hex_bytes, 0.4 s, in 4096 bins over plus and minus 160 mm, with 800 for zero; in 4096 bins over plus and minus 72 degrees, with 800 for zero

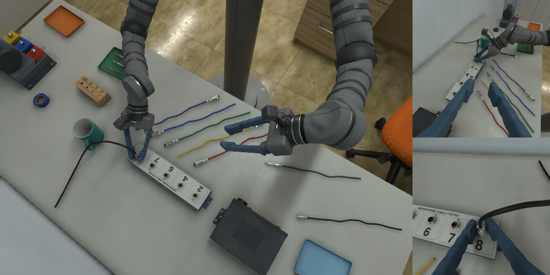R -286 834 237, -18 72 -67, -97 -1 24, 16. L 29 604 216, -79 60 13, 26 14 96, 30. Camera 897, -5 94 34, 100 5 0

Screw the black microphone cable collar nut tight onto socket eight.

7FC8067FF4A4804B60E9C7FF8017FE800800800C13
